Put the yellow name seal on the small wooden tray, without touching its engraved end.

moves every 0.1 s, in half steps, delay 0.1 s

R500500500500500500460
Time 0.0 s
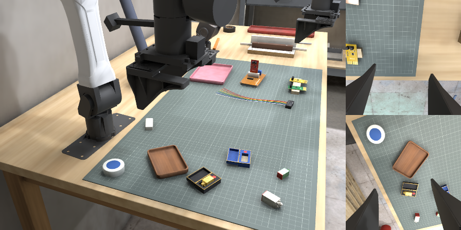C529 R489568381499600501547499588075 L600579506499600500547500588075

R507506495500490500460
R520514486500474500460
R538526473500452500480
R554538462498430500500
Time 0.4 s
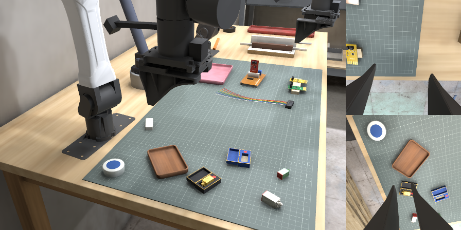C529 R490569380500600501542499591022 L600579506499600500547500588075

R567544454498416500500
R571546451498410498500
R572548449498410498500
R570554449498410500500
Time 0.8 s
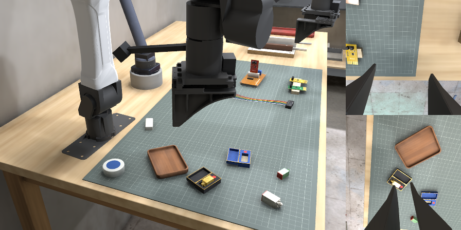C529 R500576373499600500499500600020 L600579506499600500547500588075

R562564457498410500500
R547576467498408500500
R527576481498428500500
R513572492500456502500
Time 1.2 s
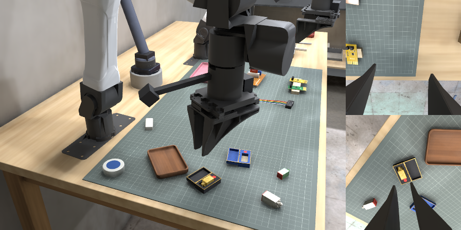C529 R512588365500600499443501582020 L600579506499600500547500588075

R504556497
R500538500
R500522502
R500512502
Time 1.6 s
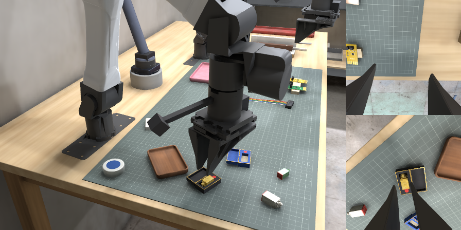C529 R512596364500600499433501574020 L600579506499600500547500588075

hold
hold
R500506502
R501516506
R503526508498500500500
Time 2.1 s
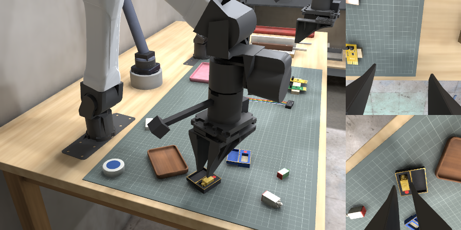C529 R513597365500600499433501574020 L600579506499600500547500588075

R503530506
R503528504
R500524502
R498518500
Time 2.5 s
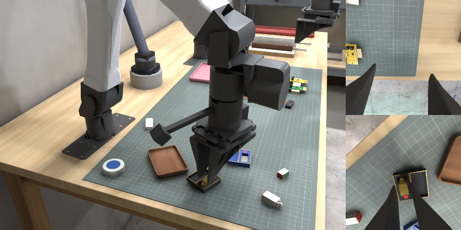C529 R513601365500600498433502574020 L600579506499600500547500588075

R498514500
hold
hold
R498504500500500502479
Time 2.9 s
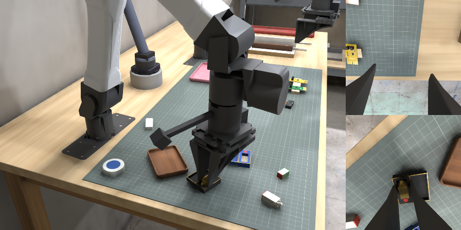C529 R513603366501600498433502574020 L600579506499600500547500588075

hold
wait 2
R500504500
R502496500
R502484498
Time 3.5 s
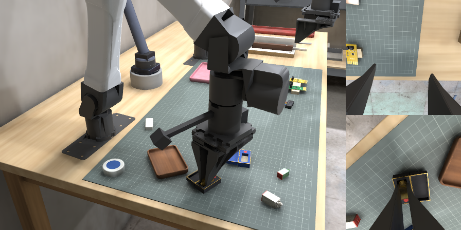C529 R513603366500600498433502574011 L600579506499600500547500588075

R502462498
R504444499
R502450500
hold
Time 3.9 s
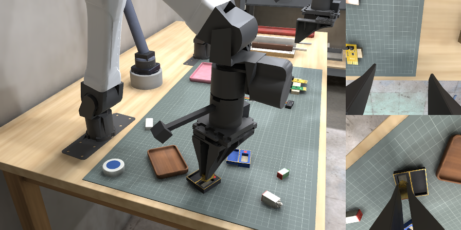C529 R513598366499600499433500574011 L600579506499600500547500588075

hold
hold
R488490512
R469486530
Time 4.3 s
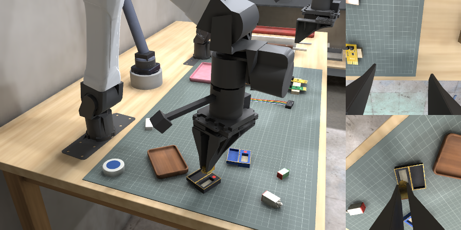C529 R513595365499600499433501574011 L600579506499600500547500588075

R444486554
R423494572
R415510582500500500500
R416524578
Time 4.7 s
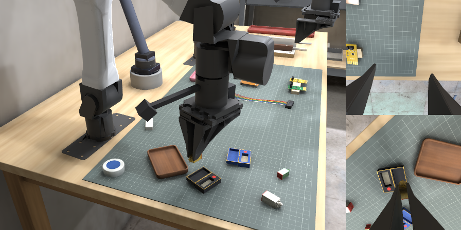C529 R506593373500600498433501574011 L600579506499600500547500588075

R439542555
R468552528
R489546508
R498532500
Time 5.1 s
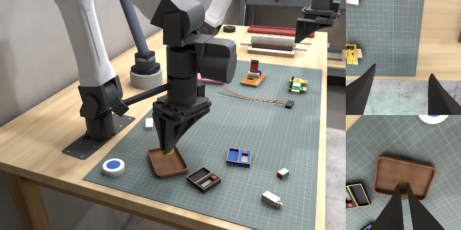C529 R495599384500600499433501574011 L600579506499600500547500588075

R500520500
R498514502
hold
hold
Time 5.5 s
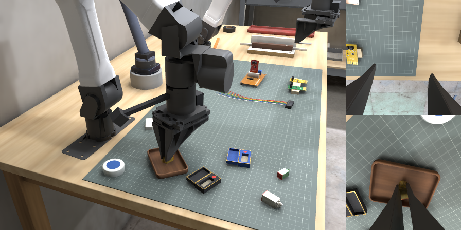C529 R495603383501600498433502574011 L600579506499600500547500588075

R496506501500500502515
hold
hold
R498506502
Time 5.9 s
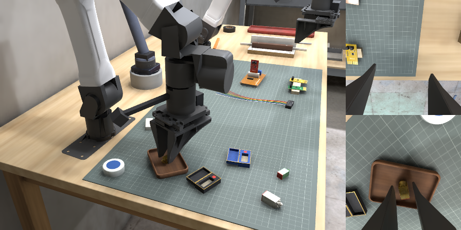C529 R495603383501600498433502574026 L600579506499600500547500588075

R498492502
R496468501
R498432500
R502400498
R502386498498500498540
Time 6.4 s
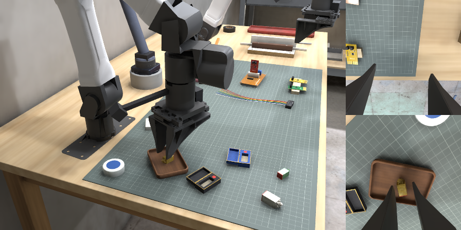C529 R494600384499600499433500574026 L600579506499600500547500588075

R500388500498500498540
R498412498500500500540
R498448500500500500521
R498476500
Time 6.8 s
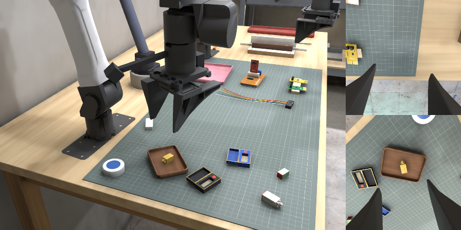C529 R494581383500600499433501574072 L600579506499600500547500588075

hold
hold
hold
hold
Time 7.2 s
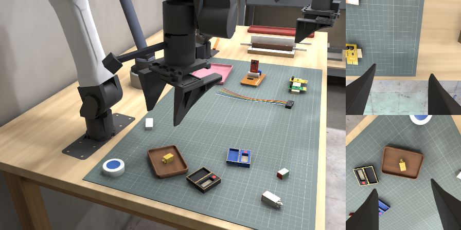C529 R494578384500600499433501574075 L600579506499600500547500588075

hold
hold
hold
hold
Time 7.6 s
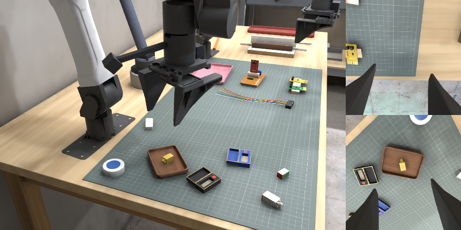C529 R494578384500600498433501574075 L600579506499600500547500588075

hold
hold
hold
hold
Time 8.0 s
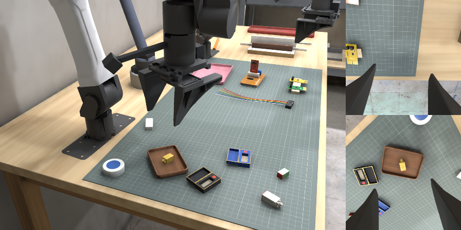C529 R494578384500600498433501574075 L600579506499600500547500588075

done
